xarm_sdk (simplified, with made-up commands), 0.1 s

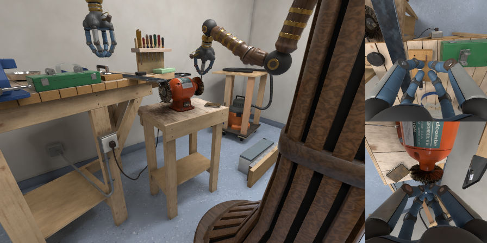R 675 -292 988, 39 -24 -89, 58 -69 44, 0, tips 0 -9 178, 9 -1 179, 0 9 178, -9 -1 179. L 816 281 1113, 0 0 -100, -81 59 0, 20, tips 0 20 179, 20 0 178, 0 -20 179, -20 0 179. Base. Camera -150 569 1123, 71 -59 -39, -64 -77 -1
right.set_servo_cartesian([674.7, -292.4, 987.9, 153.9, -7.5, 43.7])
right.set_gripper_position(0)
right.move_thumb(0.0, -9.4, 178.0)
right.move_index(8.8, -0.9, 179.1)
right.move_middle(-0.3, 8.9, 178.2)
right.move_ring(-9.4, -0.8, 178.8)
left.set_servo_cartesian([815.7, 280.9, 1112.8, -179.7, -0.1, -125.9])
left.set_gripper_position(88)
left.move_thumb(0.0, 19.9, 178.8)
left.move_index(20.2, 0.5, 178.4)
left.move_middle(-0.1, -19.9, 178.7)
left.move_ring(-19.8, 0.1, 178.7)
base.move(0.0, 0.0, 0.0)

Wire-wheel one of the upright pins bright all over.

right.set_servo_cartesian([674.8, -291.4, 987.3, 153.2, 2.6, 64.8])
right.move_thumb(1.0, 21.8, 154.0)
right.move_index(-35.2, -3.6, 141.1)
right.move_middle(-0.4, -28.1, 147.2)
right.move_ring(36.5, -3.5, 136.9)
left.set_servo_cartesian([815.7, 280.9, 1112.9, -179.8, -0.1, -125.9])
left.set_gripper_position(89)
left.move_thumb(0.0, 19.7, 178.8)
left.move_middle(-0.1, -19.8, 178.7)
left.move_ring(-20.3, 0.1, 178.9)
